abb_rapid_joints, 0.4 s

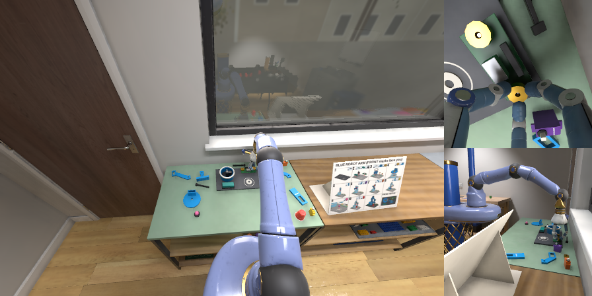R joints 9 70 -7 51 8 59 45, 674 -129 849, 1 0 -100, 50 -87 1, 19, tips 0 -18 146, 15 9 146, -14 10 145. Torso joints 592. Base. Camera 24 144 1623, 74 -6 -66, -8 -100 0
MoveAbsJ [8.9,69.7,-6.9,51.3,7.5,58.8,45.1], vmax, fine, tool0;
g_MoveTo 19.2;
Set_thumb [0.0,-18.1,145.8];
Set_index [15.3,9.4,145.6];
Set_middle [-13.7,9.7,145.1];
Set_torso [591.6];
Set_base [0.0,0.0,0.0];

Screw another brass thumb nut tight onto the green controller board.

MoveAbsJ [9.8,69.1,-4.7,52.0,5.2,58.6,34.7], vmax, fine, tool0;
g_MoveTo 18.6;
Set_thumb [0.0,-19.2,145.8];
Set_index [16.5,9.6,145.7];
Set_middle [-14.6,9.8,145.1];
